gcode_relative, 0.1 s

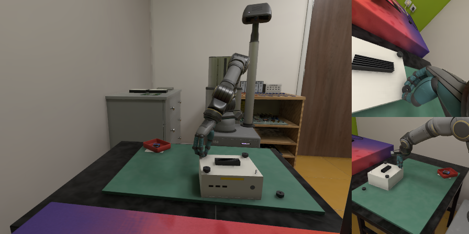R 574 -90 757, -1 0 -100, 78 -63 0, 11, tips 11 28 104, 20 52 104, 5 51 104. Base. Camera 1182 -65 1010, -96 -19 -21, -20 98 0

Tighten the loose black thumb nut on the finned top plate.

G91 G1 X1.3 Y-0.9 Z0.0 A0.0 B0.0 C0.2 S0.0
